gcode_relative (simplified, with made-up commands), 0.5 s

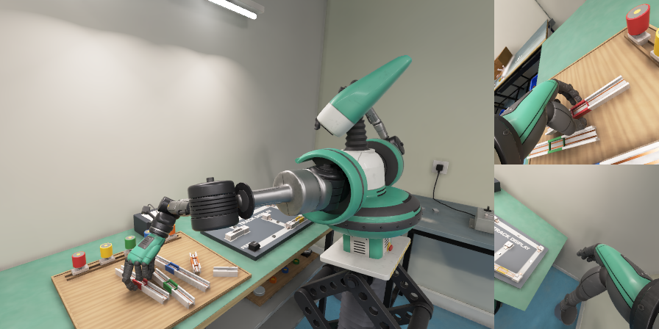R 329 -400 1266, 0 0 -100, 100 0 0, 96, tips 15 -12 123, 21 106 124, 4 106 125, -13 107 122, -28 104 102. L 440 514 849, -1 0 -100, 13 -99 0, 36, tips 15 -21 124, 24 -72 126, 6 -72 125, -10 -40 66, -22 -39 59. Base. Camera -231 833 1351, 64 -74 -21, -75 -66 3

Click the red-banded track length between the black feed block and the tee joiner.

T2 G91 G1 X0.2 Y0.0 Z-1.6 A0.0 B0.0 C0.0 S16.6
T2 M100 (thumb) -0.2 -9.4 0.0
T2 M100 (index) 0.0 6.8 -0.5
T2 M100 (middle) 0.0 7.1 -1.3
